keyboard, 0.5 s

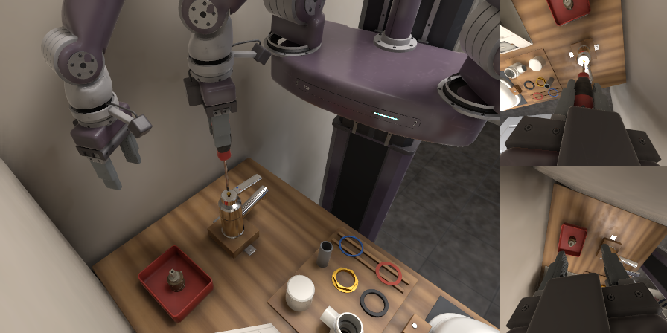R -249 428 420, 0 100 0, 28 0 96, 58. L -67 379 461, -1 100 0, -31 0 95, 29. Base. Camera 725, -2 71 70, 100 3 0

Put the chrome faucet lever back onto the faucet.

L> d4 r1 s3 q63 x29
